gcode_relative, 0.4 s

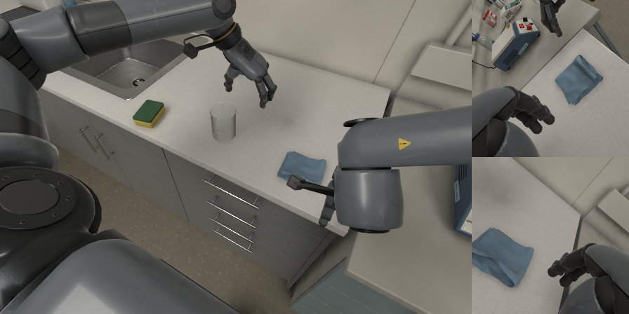R 433 -14 97, 4 0 -100, 100 -2 4, 96, tips 17 -11 123, 29 104 124, 6 105 125, -13 41 67. L 578 273 159, 18 13 -98, -12 99 11, 84, tips 16 3 123, 28 -97 125, 6 -98 125, -13 -41 66. Camera 115 38 554, 53 31 -79, 50 -87 0

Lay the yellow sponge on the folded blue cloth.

T1 G91 G1 X-1.5 Y-23.5 Z7.2 A-0.1 B0.4 C0.4 S95.4
T2 G91 G1 X-22.9 Y87.9 Z0.6 A-1.2 B-0.5 C1.5 S83.2
